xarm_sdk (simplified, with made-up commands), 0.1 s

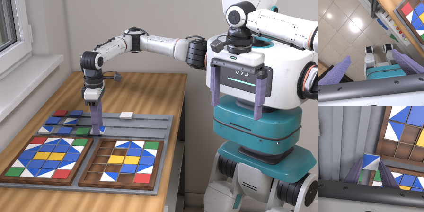R 362 -463 65, 0 0 -100, 77 63 0, 47. L 295 79 283, 0 0 -100, 0 -100 0, 128. Base. Camera 1230 681 787, -66 -63 -41, -68 73 -2
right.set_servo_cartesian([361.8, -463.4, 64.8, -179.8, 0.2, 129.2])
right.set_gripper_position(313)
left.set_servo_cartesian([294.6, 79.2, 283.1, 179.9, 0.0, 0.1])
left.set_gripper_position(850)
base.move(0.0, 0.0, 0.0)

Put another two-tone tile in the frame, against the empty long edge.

right.set_servo_cartesian([392.3, -427.7, 66.8, -180.1, -0.3, 128.9])
right.set_gripper_position(280)
left.set_servo_cartesian([294.8, 79.2, 283.1, 179.9, 0.0, 0.1])
